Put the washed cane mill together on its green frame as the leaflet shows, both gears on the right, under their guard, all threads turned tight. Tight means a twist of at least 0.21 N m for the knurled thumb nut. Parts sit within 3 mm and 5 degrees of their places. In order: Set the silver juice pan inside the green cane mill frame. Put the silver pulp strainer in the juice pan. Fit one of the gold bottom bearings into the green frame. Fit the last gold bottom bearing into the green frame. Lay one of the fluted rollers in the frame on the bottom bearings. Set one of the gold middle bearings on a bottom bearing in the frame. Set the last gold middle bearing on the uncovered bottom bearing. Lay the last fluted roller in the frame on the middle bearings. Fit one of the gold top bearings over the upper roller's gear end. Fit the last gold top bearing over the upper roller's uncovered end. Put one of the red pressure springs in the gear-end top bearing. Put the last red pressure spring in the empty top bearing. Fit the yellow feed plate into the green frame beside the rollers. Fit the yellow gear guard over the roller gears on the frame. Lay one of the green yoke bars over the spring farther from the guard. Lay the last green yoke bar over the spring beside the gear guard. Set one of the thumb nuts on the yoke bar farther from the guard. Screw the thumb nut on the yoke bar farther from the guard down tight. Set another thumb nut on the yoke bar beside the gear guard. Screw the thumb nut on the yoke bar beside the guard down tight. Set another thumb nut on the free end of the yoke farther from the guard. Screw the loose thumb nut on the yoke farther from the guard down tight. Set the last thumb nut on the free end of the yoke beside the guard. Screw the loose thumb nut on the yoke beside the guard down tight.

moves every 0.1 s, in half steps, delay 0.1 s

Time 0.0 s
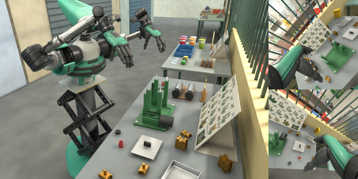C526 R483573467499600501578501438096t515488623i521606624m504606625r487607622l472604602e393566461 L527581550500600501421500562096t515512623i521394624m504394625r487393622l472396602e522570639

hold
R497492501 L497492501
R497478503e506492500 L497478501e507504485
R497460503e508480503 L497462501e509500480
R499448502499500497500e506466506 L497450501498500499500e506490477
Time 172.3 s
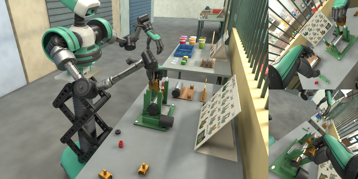C526 R523613499510598517528481594024t515527625i521565625m504565626r487564622l473561609e441607468 L530593581500600500425500566062t515492624i521414626m504415626r488414622l472410609e489599658

R500506500
R498504499
R498504499
R499502502
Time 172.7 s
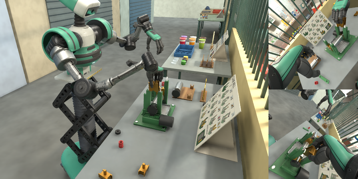C526 R523616499510598517528481594024t515527625i521565625m504565626r487564622l473561609e441608468 L530593581500600500425500566062t515492624i521414626m504415626r488414622l472410609e489599658

R502500507
R503498509496500501500
R503500511488500504500
R503500511480500508500
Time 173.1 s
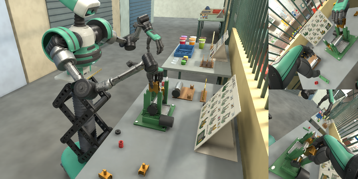C526 R524617500509598515528483595024t515527625i521565625m504565626r487564622l473561609e442608469 L530593581500600500425500566062t515492624i521414626m504415626r488414622l472410609e489599658

R503502511480500508500
R503504509481500506500
R502504507484500505500
R501500504491500503500
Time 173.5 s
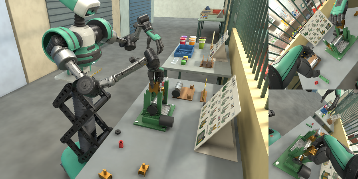C526 R524619502503600501528498596023t515527625i521566625m504565626r487564622l473561609e445605470 L530593581500600500425500566062t515492624i521414626m504415626r488414622l472410609e489599658

hold
hold
R497516501496500499500
R497534501495500496500
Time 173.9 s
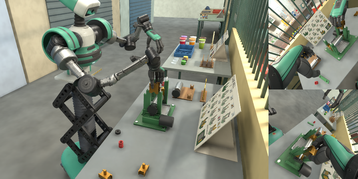C526 R525619502502600498528501596023t515527625i521566625m504565626r487564622l473561609e445605470 L530593581500600500425500566062t515492624i521414626m504415626r488414622l472410609e489599658

R496540501493500489500
R494532500491500482500
R493524502490500480500
R493518502492500478500
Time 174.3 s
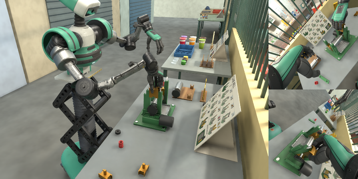C526 R524627502509599493529504596023t515527625i521566625m504565626r487563622l473561609e441609469 L530593581500600500425500566062t515492624i521414626m504415626r488414622l472410609e489599658

R494516500492500478500
R494512500492500478500
R493512502490500480500
R493512502490500480500
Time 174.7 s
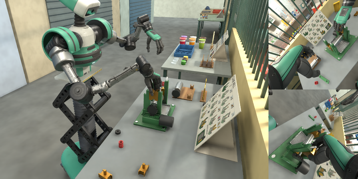C526 R524631502526596487530505595023t515527625i521566625m504565626r487563622l473561609e432614467 L530593581500600500425500566062t515492624i521414626m504415626r488414622l472410609e489599658

R494514500492500478500
R494512500492500478500
R494512500491500478500
R496512501491500478500
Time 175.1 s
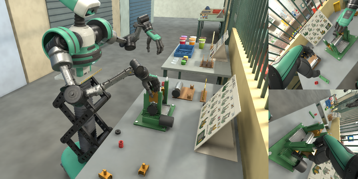C526 R524634502539590482530506595023t515527625i521566625m504565626r487563622l473561609e427617466 L530593581500600500425500566062t515492624i521414626m504415626r488414622l472410609e489599658

R496514501492500480500
R496514501492500480500
R496514501491500478500
R494512500491500478500
